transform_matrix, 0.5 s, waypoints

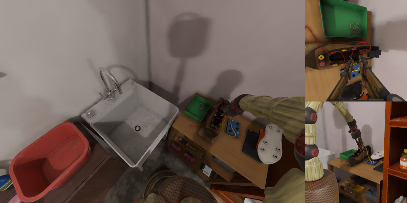R 662 81 165, 43 0 -90, 90 0 43, 20. Base. Head 39 54. Camera 34 238 841, 46 37 -81, 62 -78 0
matrix: 0.003 0.904 0.427 0.662 1.000 -0.002 -0.002 0.081 -0.001 0.427 -0.904 0.165; gripper: 0.020
base: 0.000 0.000 0.000
head: 0.674 0.941

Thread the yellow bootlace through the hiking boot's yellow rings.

matrix: 0.002 0.905 0.426 0.672 1.000 -0.001 -0.002 0.083 -0.002 0.426 -0.905 0.152; gripper: 0.013
head: 0.673 0.941
